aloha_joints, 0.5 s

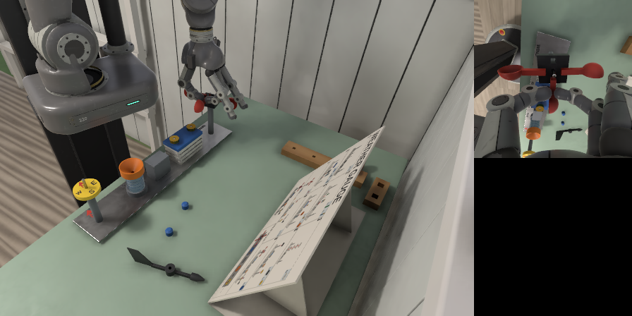R joints -93 4 -23 142 -19 40 37, 196 286 149, 10 -5 -99, 87 48 7, 3, tips 0 -15 158, 30 108 170, 0 12 159, -30 100 174. Torso joints 759. Base. Camera 872 -140 665, -57 47 -68, 61 79 4
[-1.627, 0.074, -0.410, 2.481, -0.327, 0.704, 0.654, 0.02, 0.000, -0.015, 0.158, 0.030, 0.108, 0.170, 0.000, 0.012, 0.159, -0.030, 0.100, 0.174, 0.759, 0.000, 0.000, 0.000]

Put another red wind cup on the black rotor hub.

[-1.601, 0.080, -0.415, 2.481, -0.249, 0.706, 0.658, 0.00, 0.000, -0.007, 0.154, 0.030, 0.108, 0.171, 0.000, 0.000, 0.153, -0.030, 0.100, 0.175, 0.759, 0.000, 0.000, 0.001]
